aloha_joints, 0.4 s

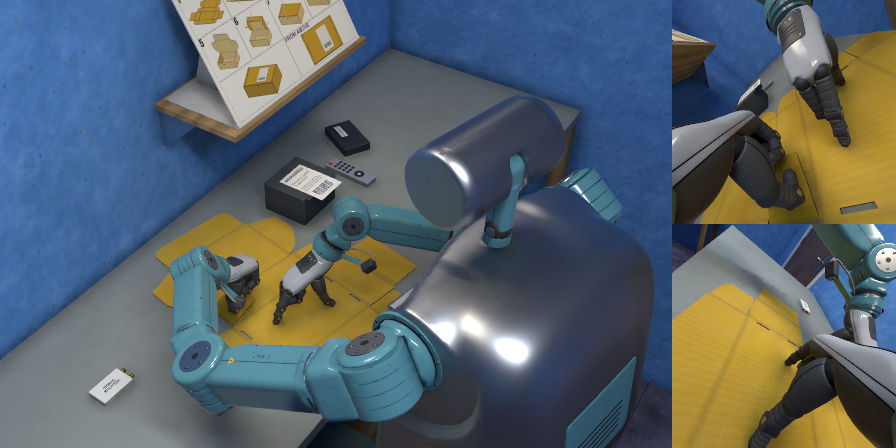R joints 41 16 -46 92 51 -69 -22, 471 -5 863, 2 4 -100, 37 93 4, 74, tips 15 -17 119, 15 100 125, 6 43 74. L joints 66 21 -70 63 93 -50 -47, 570 47 871, 4 -12 -99, -30 94 -13, 2, tips 16 -22 106, 20 -33 76, 6 -44 74. Torso joints 332. Base. Camera -431 811 2138, 53 -54 -65, -71 -70 -1
[1.149, 0.370, -1.218, 1.095, 1.615, -0.868, -0.823, 0.02, 0.016, -0.022, 0.106, 0.020, -0.033, 0.076, 0.006, -0.044, 0.074, 0.722, 0.281, -0.811, 1.611, 0.882, -1.196, -0.381, 0.77, 0.015, -0.017, 0.119, 0.015, 0.100, 0.125, 0.006, 0.043, 0.074, 0.332, 0.000, 0.000, 0.000]

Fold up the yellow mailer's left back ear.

[1.170, 0.302, -1.268, 1.014, 1.552, -0.888, -0.784, 0.02, 0.016, -0.022, 0.106, 0.020, -0.033, 0.076, 0.006, -0.044, 0.075, 0.726, 0.274, -0.824, 1.584, 0.874, -1.209, -0.384, 0.61, 0.014, -0.015, 0.121, 0.017, 0.090, 0.128, 0.006, 0.043, 0.074, 0.332, 0.000, 0.000, 0.000]
